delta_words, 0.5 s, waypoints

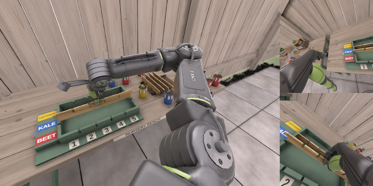R -189 367 410, -3 100 2, -51 -3 86, 1, tips 16 41 124, 22 57 126, 3 56 125, -10 40 66, -22 39 60. L -331 164 147, 0 100 0, 86 0 -52, 96, tips 15 12 123, 21 -106 124, 4 -106 125, -13 -107 122, -28 -104 102. Base. Head -59 38. Camera 1287, 0 61 79, 100 0 0

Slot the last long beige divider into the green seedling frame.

R right 1 down 14 near 1 tipaway 1 ccw 1 tipleft 2 close 1t501518493i499491497m500492496r500500500l501500500 L right 0 B500500500
